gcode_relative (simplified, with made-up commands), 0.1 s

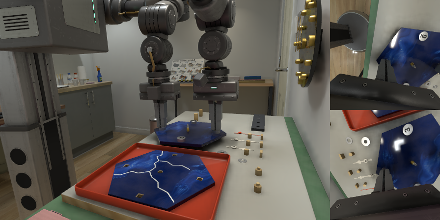R 540 -119 61, 1 0 -100, -96 28 -1, 3. L 384 -91 61, 1 -1 -100, 96 -29 1, 2. Base. Camera 489 -671 234, -15 96 -22, 99 15 -5

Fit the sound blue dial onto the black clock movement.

T1 G91 G1 X0.0 Y0.0 Z-3.0 A0.0 B0.0 C0.0 S6.3
T2 G91 G1 X0.0 Y0.1 Z-3.0 A0.0 B0.0 C0.0 S6.2
